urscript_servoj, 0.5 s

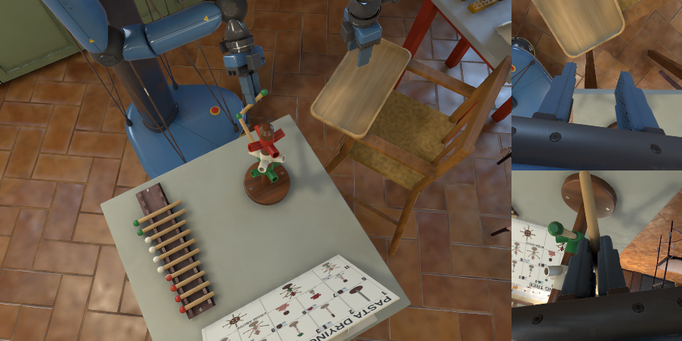R joints -41 0 107 -43 -98 42, 456 -90 986, 50 -46 -74, 28 89 -36, 10. L joints -12 36 77 -5 -108 -120, 643 118 1052, 10 7 -99, 76 -65 3, 44. Torso joints 792. Base. Camera 764 -556 1859, -21 31 -93, 86 50 -3
servoj([-0.7113, -0.0078, 1.8745, -0.7469, -1.7091, 0.7244]) # right
rq_move(227) # right
servoj([-0.2092, 0.6301, 1.3391, -0.0958, -1.8789, -2.0954]) # left
rq_move(137) # left
set_torso([0.792])
set_base([0.000, 0.000, 0.0000])

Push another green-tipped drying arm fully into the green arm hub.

servoj([-0.6909, 0.0771, 1.7276, -0.8196, -1.6740, 0.6325]) # right
rq_move(231) # right
set_base([0.000, 0.000, -0.0001])
